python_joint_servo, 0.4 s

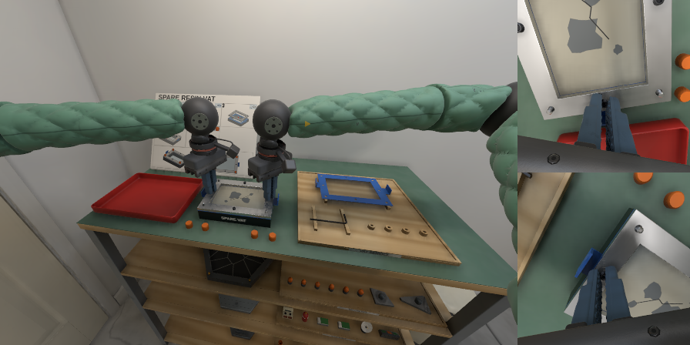R joints 111 43 -98 128 -74 86 -126, 566 -95 54, 0 0 -100, -49 87 0, 7. L joints 106 40 -93 121 103 -90 131, 616 72 54, 0 0 -100, -77 64 0, 7. Torso joints 456. Base. Camera 151 -11 379, 85 -11 -51, -13 -99 0
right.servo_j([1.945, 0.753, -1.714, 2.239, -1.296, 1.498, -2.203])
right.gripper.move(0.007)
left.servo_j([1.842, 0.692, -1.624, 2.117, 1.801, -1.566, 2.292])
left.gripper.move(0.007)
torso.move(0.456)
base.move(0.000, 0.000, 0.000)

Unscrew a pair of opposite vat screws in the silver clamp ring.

right.servo_j([1.908, 0.756, -1.673, 2.240, -1.309, 1.524, -2.631])
right.gripper.move(0.022)
left.servo_j([1.861, 0.691, -1.647, 2.117, 1.811, -1.546, 2.730])
left.gripper.move(0.022)
